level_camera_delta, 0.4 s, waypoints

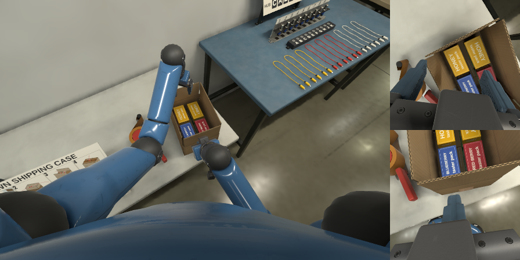R 21 679 301, -20 82 54, 94 0 35, 0. L -73 611 548, -1 96 27, 96 8 -25, 94. Base. Head 0 61. Camera 1654, 0 88 48, 100 0 0

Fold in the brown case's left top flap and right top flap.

R500500500 L491504511487547506500 B500500500 E501500
